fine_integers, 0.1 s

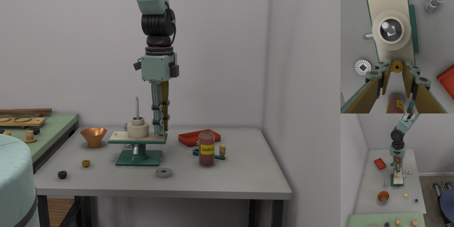R 388 -738 125, 0 0 -100, 47 -88 0, 26. Base. Camera -550 45 512, 72 -64 -27, -66 -75 -1
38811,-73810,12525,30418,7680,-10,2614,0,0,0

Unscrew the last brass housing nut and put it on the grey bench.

38813,-73801,12523,28563,12977,2,0,-4,-3,-2
